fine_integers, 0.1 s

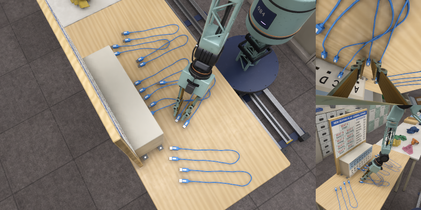R 775 217 30, 44 23 -87, -45 89 0, 26. Camera 1017 463 1093, -15 -30 -94, -86 51 -2
77539,21737,3032,-6103,25553,1700,2577

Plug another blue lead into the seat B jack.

77532,21735,3011,-6118,25545,1638,2582
